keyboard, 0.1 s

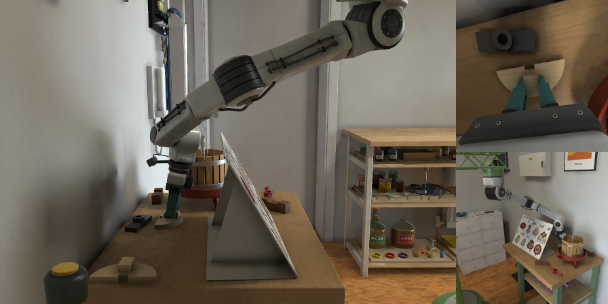R -171 376 1193, -21 98 0, 4 0 100, 27. Base. Camera 410, 0 17 99, 100 1 0

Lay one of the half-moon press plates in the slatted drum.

> r9 x27
